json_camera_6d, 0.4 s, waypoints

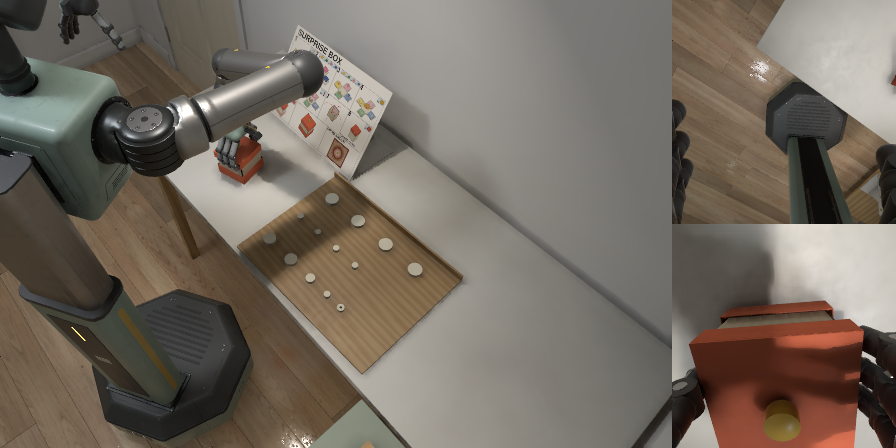R -283 -216 1572, 0 58 82, -54 68 -49, 96, tips 0 -60 145, 23 54 146, 0 54 146, -23 54 146. L -633 -485 1381, -1 58 82, 95 26 -17, 126, tips 0 76 145, 23 -74 147, 0 -74 147, -23 -74 147. Base. Camera 1252, 1 -58 -82
{"right": {"position": [-0.283, -0.216, 1.572], "rotation": [0.839, 0.446, -0.311, -0.544, 0.684, -0.486], "gripper": 0.096, "thumb": [0.000, -0.060, 0.145], "index": [0.023, 0.054, 0.146], "middle": [0.000, 0.054, 0.146], "ring": [-0.023, 0.054, 0.146]}, "left": {"position": [-0.633, -0.485, 1.381], "rotation": [0.307, -0.775, 0.552, 0.952, 0.255, -0.171], "gripper": 0.126, "thumb": [0.000, 0.076, 0.145], "index": [0.023, -0.074, 0.147], "middle": [0.000, -0.074, 0.147], "ring": [-0.023, -0.074, 0.147]}, "base": [0.000, 0.000, 0.000]}

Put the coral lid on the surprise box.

{"right": {"position": [-0.282, -0.216, 1.572], "rotation": [0.839, 0.445, -0.313, -0.544, 0.686, -0.483], "gripper": 0.098, "thumb": [0.000, -0.061, 0.145], "index": [0.023, 0.055, 0.146], "middle": [0.000, 0.055, 0.146], "ring": [-0.023, 0.055, 0.147]}, "left": {"position": [-0.633, -0.486, 1.382], "rotation": [0.307, -0.776, 0.551, 0.952, 0.256, -0.170], "gripper": 0.126, "thumb": [0.000, 0.076, 0.145], "index": [0.023, -0.074, 0.147], "middle": [0.000, -0.074, 0.147], "ring": [-0.023, -0.074, 0.147]}, "base": [0.000, 0.000, -0.001]}
